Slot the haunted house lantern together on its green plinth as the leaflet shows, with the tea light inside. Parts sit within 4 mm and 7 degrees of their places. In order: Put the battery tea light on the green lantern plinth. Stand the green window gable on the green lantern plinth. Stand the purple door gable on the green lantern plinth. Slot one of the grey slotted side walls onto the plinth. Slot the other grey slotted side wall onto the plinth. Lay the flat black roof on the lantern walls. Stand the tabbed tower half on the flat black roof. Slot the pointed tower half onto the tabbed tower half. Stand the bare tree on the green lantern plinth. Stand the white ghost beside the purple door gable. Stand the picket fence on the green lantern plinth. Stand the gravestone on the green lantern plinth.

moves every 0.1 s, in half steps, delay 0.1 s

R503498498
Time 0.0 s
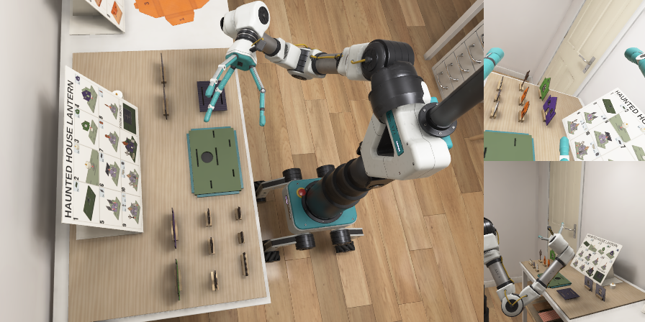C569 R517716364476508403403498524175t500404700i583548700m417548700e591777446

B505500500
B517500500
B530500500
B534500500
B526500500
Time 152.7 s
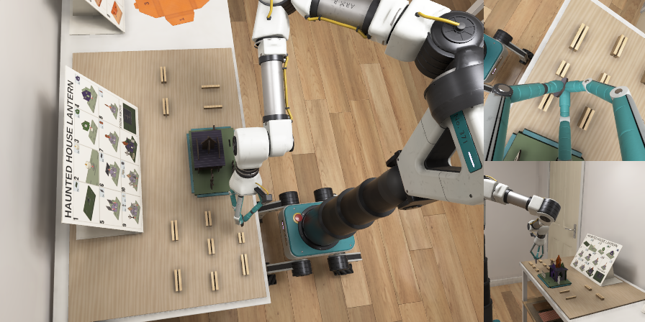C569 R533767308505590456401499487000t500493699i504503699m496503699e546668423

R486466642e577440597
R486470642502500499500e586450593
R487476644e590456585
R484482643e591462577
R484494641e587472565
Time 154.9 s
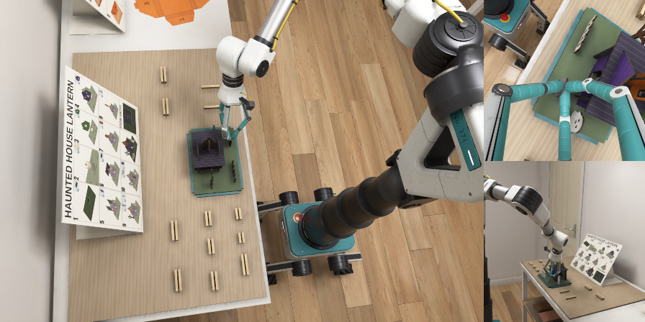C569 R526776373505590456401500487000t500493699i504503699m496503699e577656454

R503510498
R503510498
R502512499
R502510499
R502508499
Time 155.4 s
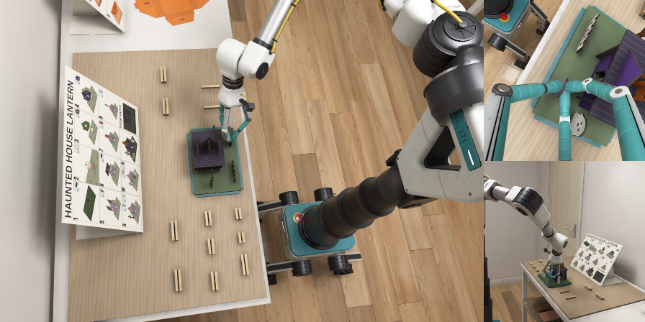C569 R526779373505590456401500487000t500493699i504503699m496503699e576657453

hold
hold
hold
hold
Rt500511496i486491494m513491494
R503496498t500505499i494496498m506496498
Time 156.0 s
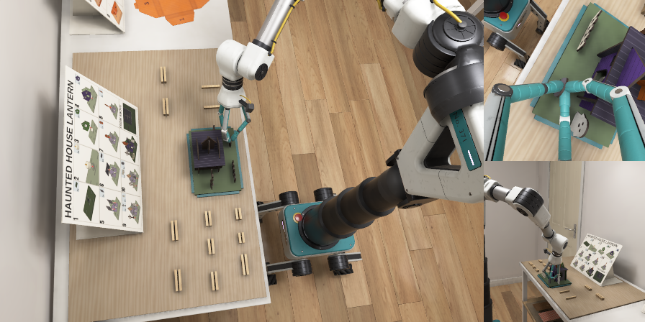C569 R525780373505590456401500487000t500493699i504503699m496503699e575657453

Rt500499500i501500500m499500500
Ri501501500m499501500
Rt500499499i501501499m499501499
Rt500498500i502501500m498501500
Rt500496500i504502500m496502500
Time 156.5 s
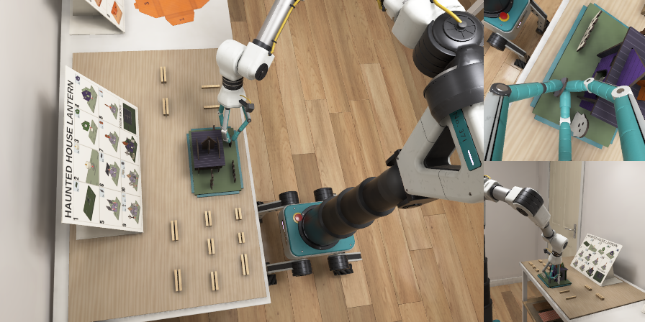C569 R526780373505590456401500487004t500490699i506505699m494505699e575657453

Rt500495500i506502500m495502500
Rt500497500i505502500m496502500
hold
R504486502t500495500i506503500m494503500
R506466511t500489500i510505500m489505500
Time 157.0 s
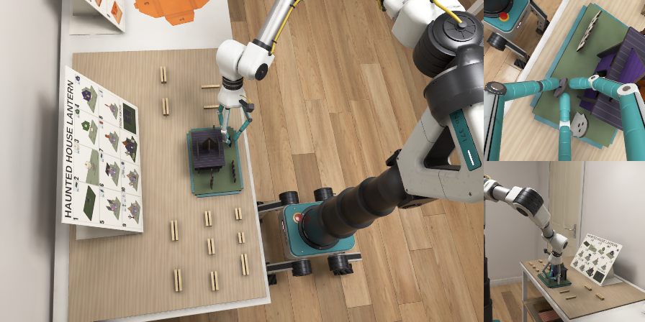C569 R526780373505590456401500487016t500485699i512508699m488508699e575657453

R509436516t500487500i512506500m488506500e537474523
R515408517e553464531
R524392519e568464535
R531392529
R535406541
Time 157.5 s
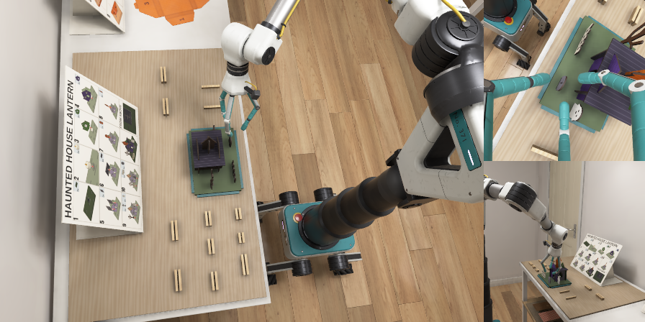C569 R528764377505590456401499487044t500471699i525514699m476514699e584652458

R537426547499498498500
R534452542
R527476533
R518492521
hold
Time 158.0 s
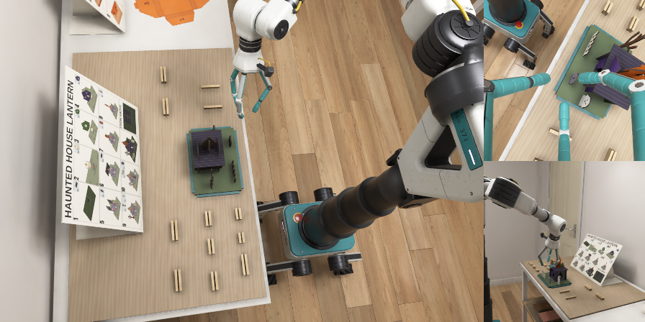C569 R534752386505589456401499487044t500471699i525514699m475514699e600649464

hold
hold
hold
hold
hold
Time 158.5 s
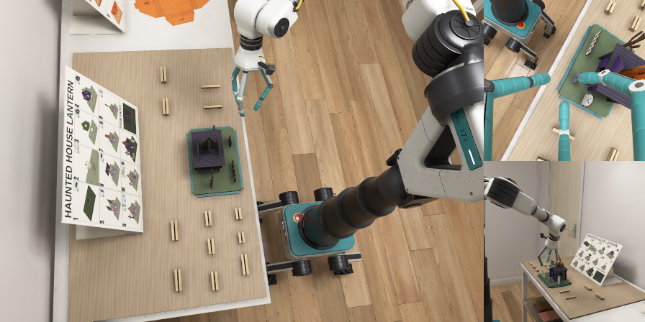C569 R535752387506589456401500487044t500471699i525514699m475514699e601649464

hold
hold
hold
hold
hold
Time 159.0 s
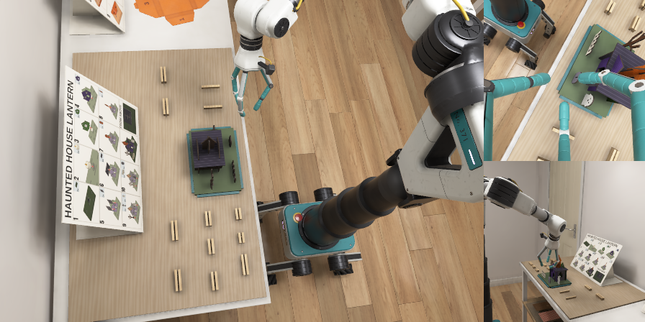C569 R535752387506589456401500487044t500471699i525514699m475514699e601649464

done
